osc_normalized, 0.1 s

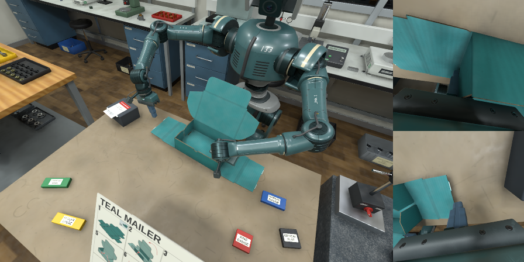R 485 -266 63, -5 26 -97, 18 -95 -26, 0. L 398 147 27, -55 -12 -83, 18 -98 3, 2. Base. Camera 857 372 719, -50 -46 -74, -70 72 3

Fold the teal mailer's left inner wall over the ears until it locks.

[0.000, 0.002, -0.078, 0.000, 0.000, 0.000, 1.00, -0.002, 0.000, 0.000, -0.020, 0.001, 0.000, 0.99, 0.000, 0.000, 0.000]
